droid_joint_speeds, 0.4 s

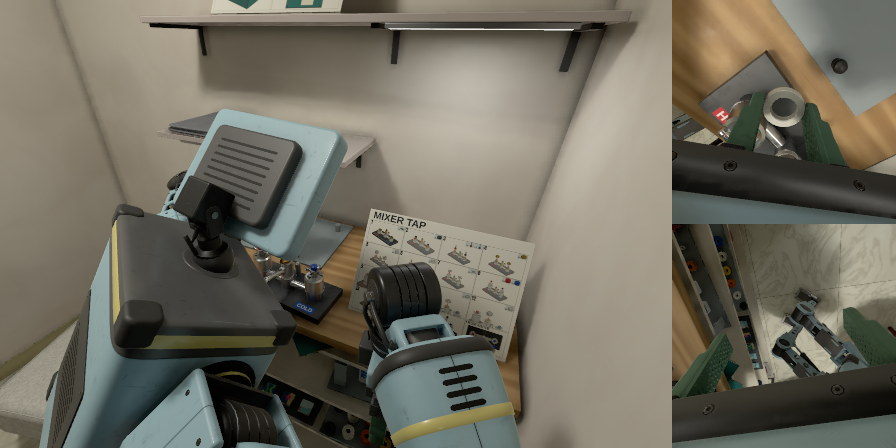R joints 157 72 -82 135 -52 110 -59, 299 -301 218, 0 0 -100, -77 -63 0, 110. L joints 133 78 -78 129 -74 106 -55, 369 350 135, 0 1 -100, 94 -33 0, 38. Torso joints 336. Base. Camera 80 -499 687, 46 73 -51, 85 -52 1

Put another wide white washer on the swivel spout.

[0.01, 0.00, 0.00, 0.00, 0.01, 0.00, 0.00, 0.00, 0.23, -0.62, 0.04, 0.03, 0.31, -0.02, 0.72, 0.70, -0.002, 0.000, 0.000, 0.000]
